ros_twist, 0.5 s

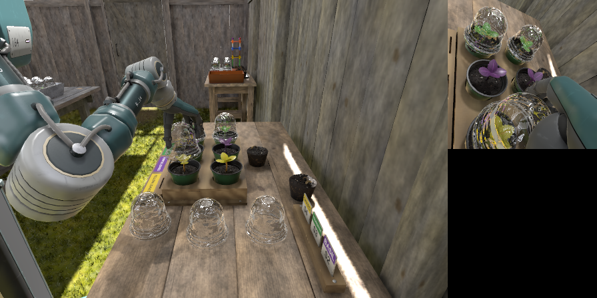R 429 2 188, 0 2 -100, 82 57 1, 84, tips 15 -3 124, 21 96 125, 4 96 125, -12 91 121, -27 92 108. Base. Camera 312 -680 470, 31 85 -43, 94 -35 -1

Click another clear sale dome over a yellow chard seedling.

twist: {linear: {x: -0.019, y: -0.017, z: -0.064}, angular: {x: 0.18, y: -0.29, z: 0.00}}
gripper: {position: 0.069}
thumb: {thumb_x: 0.000, thumb_y: 0.000, thumb_z: 0.000}
index: {index_x: 0.000, index_y: 0.000, index_z: 0.000}
middle: {middle_x: 0.000, middle_y: 0.000, middle_z: 0.000}
ring: {ring_x: 0.000, ring_y: 0.000, ring_z: 0.000}
little: {little_x: 0.000, little_y: 0.000, little_z: 0.000}
cmd_vel: {linear: {x: 0.000, y: 0.000}, angular: {z: 0.000}}
